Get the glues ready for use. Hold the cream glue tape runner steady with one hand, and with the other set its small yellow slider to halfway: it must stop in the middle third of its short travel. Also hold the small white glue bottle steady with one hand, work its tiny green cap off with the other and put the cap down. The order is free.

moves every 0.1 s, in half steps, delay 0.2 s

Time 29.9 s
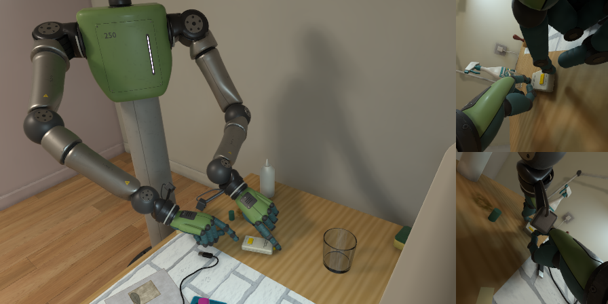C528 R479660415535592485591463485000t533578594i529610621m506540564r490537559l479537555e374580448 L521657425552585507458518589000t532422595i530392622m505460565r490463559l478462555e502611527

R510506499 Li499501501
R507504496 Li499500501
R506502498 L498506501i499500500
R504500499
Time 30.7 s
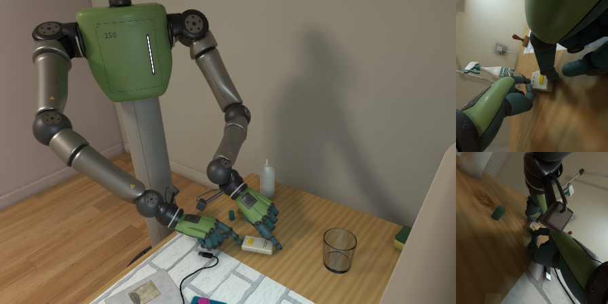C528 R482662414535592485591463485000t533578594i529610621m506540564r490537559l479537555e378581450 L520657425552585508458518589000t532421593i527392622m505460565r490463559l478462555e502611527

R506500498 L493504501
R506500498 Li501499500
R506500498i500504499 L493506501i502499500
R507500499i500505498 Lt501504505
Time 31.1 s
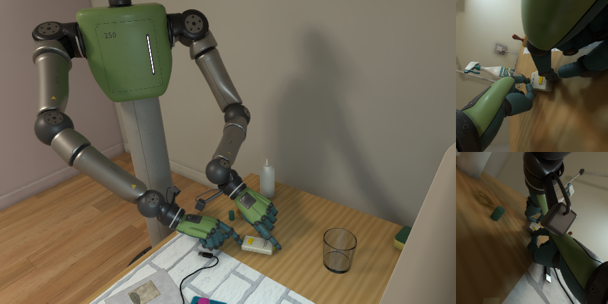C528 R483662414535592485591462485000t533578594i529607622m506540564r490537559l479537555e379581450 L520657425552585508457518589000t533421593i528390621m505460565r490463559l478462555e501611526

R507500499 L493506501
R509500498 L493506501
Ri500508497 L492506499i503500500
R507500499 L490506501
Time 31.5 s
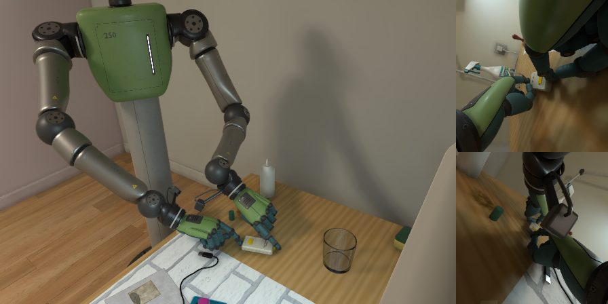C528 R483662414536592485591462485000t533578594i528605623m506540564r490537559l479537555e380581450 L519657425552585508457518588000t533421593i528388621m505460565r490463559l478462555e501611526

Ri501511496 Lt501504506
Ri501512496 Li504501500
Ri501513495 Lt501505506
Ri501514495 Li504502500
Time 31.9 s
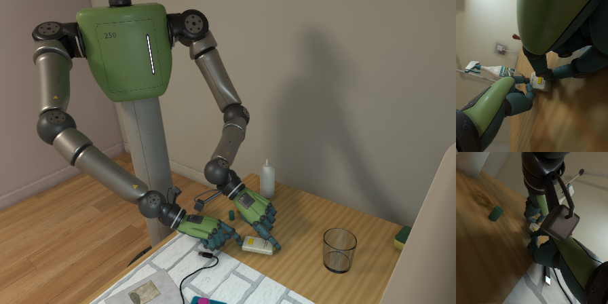C528 R484662414536592485591462485000t533578594i529605623m506540564r490537559l479537555e380581450 L519657425552585508456518588000t533421594i528387621m505460565r490463559l478462555e501611526

Li504503501
Ri500514494 Li504505501
Ri500514494
Ri501515493 Li504506501
R506498500 L493506501
R503498503i501515494 L496506501t502505505
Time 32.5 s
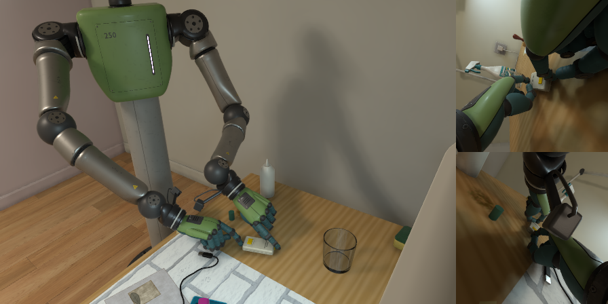C528 R483662414536592485591462485000t533578594i528606622m506540564r490537559l479537555e380581450 L519657425552585508456518588000t532422594i528389620m505460565r490463559l478462555e501611526

R498498504 L497506500i505506502
R495496504i501514494 L500504500
R495496504 L502504499i504506502
R490496501i501510495 L502504499t500504505
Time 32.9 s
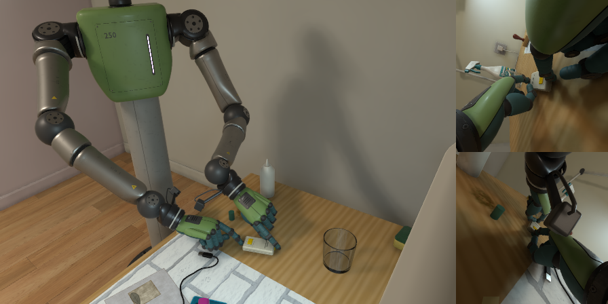C528 R482662414535592485592463485000t533578594i529613620m506540564r490537559l479537555e378581450 L520657425551585508456518588000t534423595i529391621m505460565r490463559l478462555e501611526

R486494499i500506497 L504502499i503503501
R479488491i500500499 L507498499t500503504i502502501
R469480482i499490504 L510492499t500502503
R464472473i500490505 L507482499t500501502i501501501
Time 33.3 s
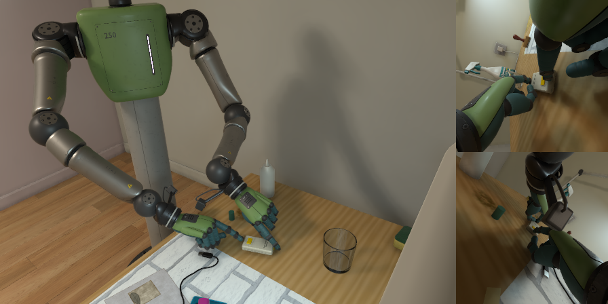C528 R479661414535592485591462485000t533578594i529621616m506540564r490537559l479537555e374580448 L521656424552585508457518589000t533425597i532394622m505460565r490463559l478462555e502611526

R458464467i500493504 L497472500t499499499i497497499
R455458460i500496502 L483470504t499497496i496496499
R451456456 L470474508t499497496
R453456459 L462482512
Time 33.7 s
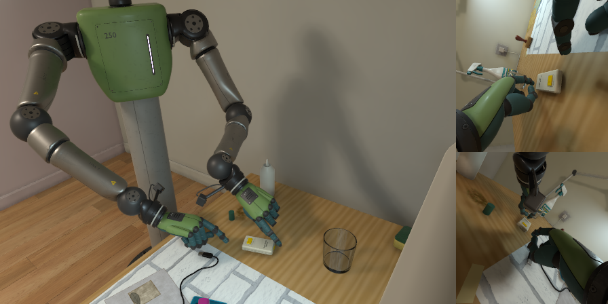C528 R470653407535592485591463485000t533578594i529611621m506540564r490537559l479537555e366572443 L520651425552585508458517589000t533424597i530392622m505460565r490463559l478462555e503610526

R461464465 L458492513
R473474475 L462500512
R485488486 L473502508
R496496495 L484500503
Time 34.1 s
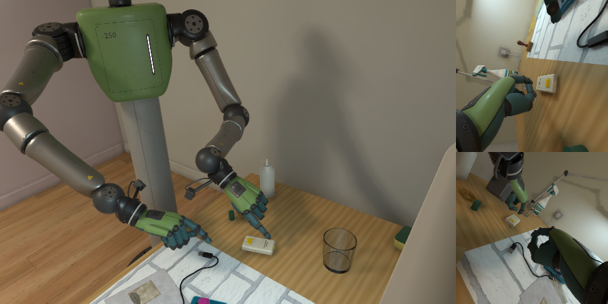C528 R461645399535592485591462485000t533578594i529609622m506540564r490537559l479537555e359564439 L511649427552585508458517589000t532423595i529390622m505460565r490463559l478462555e500612528

L493500501
hold
hold
L498504501
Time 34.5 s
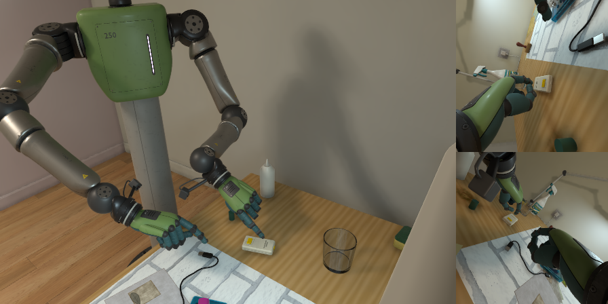C528 R461645398535592485591463485000t533578594i529609622m506540564r490537559l479537555e359563439 L509649428552585508458517589000t532423595i529390622m505460565r490463559l478462555e499613528

L497510500
L496520501
L496526501
L505524496
L515518490
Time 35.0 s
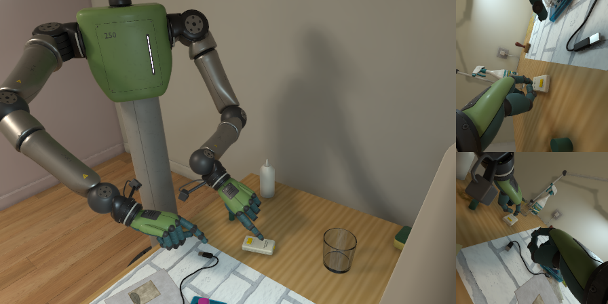C528 R461645398535592485591463485000t533578594i529609622m506540564r490537559l479537555e359563439 L509652428552585508458517589000t532423595i529390622m505460565r490463559l478462555e497613528

L531512484
L545508479
L553506475i502503501e521482479
L553506475
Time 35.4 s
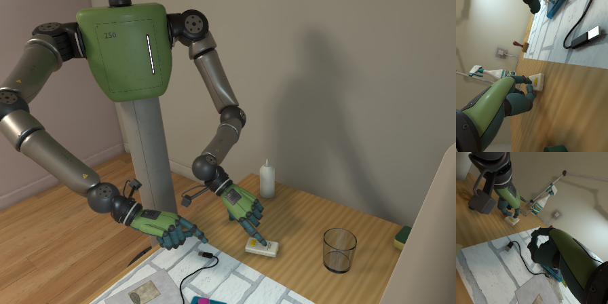C528 R461645399535592485591463485000t533578594i529609622m506540564r490537559l479537555e359563439 L513654425552585507458518589000t532423595i527387620m505460565r490463559l478462555e499612526

L553506475i502504501
L550504478i502505501
L542496482
L532482488i502505502
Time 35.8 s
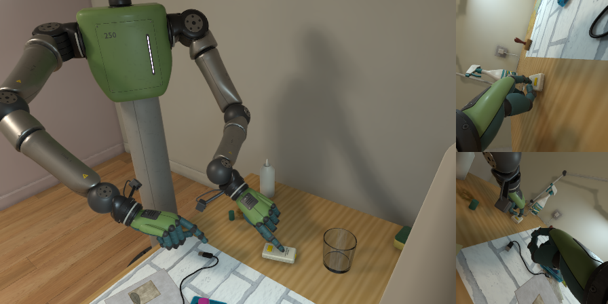C528 R461645399535592485591463485000t533578594i529609622m506540564r490537559l479537555e359563439 L524654419552585507458518589000t532423595i528388620m505460565r490463559l478462555e502608521

L513460499
L496440511500500500500i500499500
L483430523i499498499
L478430530i499497499
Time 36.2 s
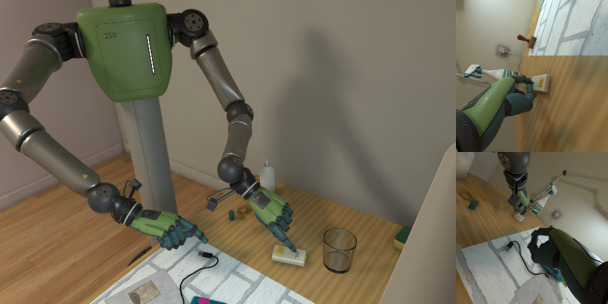C528 R461645398535592485591463485000t533578594i529609622m506540564r490537559l479537555e359563439 L528648418552585508458517589000t532423595i530393622m505460565r490463559l478462555e505607521

L481448524
L488466516e510496505
L495484507e508496501
hold
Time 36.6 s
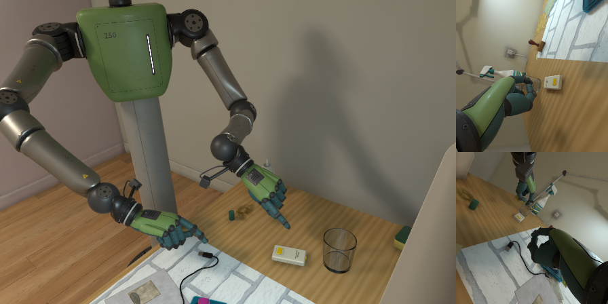C528 R461645398535592485591463485000t533578594i529609622m506540564r490537559l479537555e359563439 L524635423552585507458518589000t532423595i529390621m505460565r490463559l478462555e508607524

hold
hold
hold
hold
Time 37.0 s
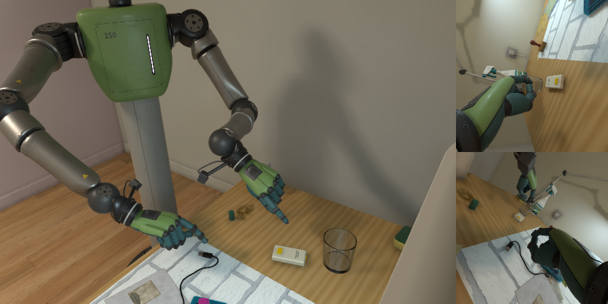C528 R461645398535592485591463485000t533578594i529609622m506540564r490537559l479537555e359563439 L524634423552585508458517589000t532423595i529390621m505460565r490463559l478462555e508606524

hold
hold
hold
hold
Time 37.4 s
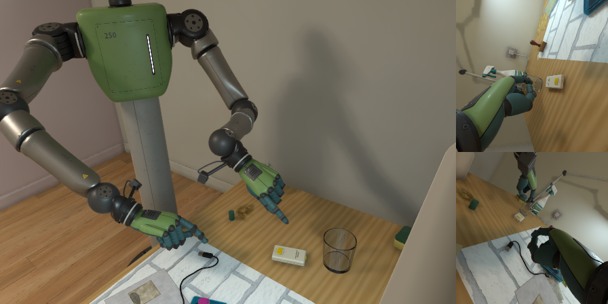C528 R461645398535592485591463485000t533578594i529609622m506540564r490537559l479537555e359563439 L524634423552585508458517589000t532423595i529390621m505460565r490463559l478462555e508606524

hold
hold
hold
hold
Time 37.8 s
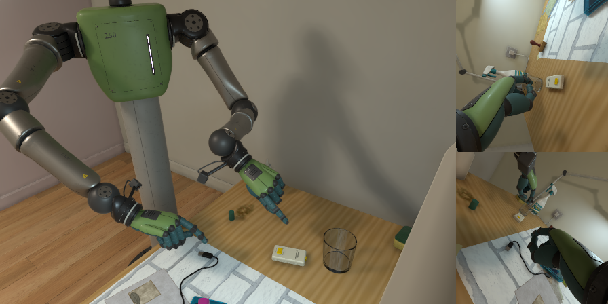C528 R461645398535592485591463485000t533578594i529609622m506540564r490537559l479537555e359563439 L524634423552585508458517589000t532423595i529390621m505460565r490463559l478462555e508606524

done
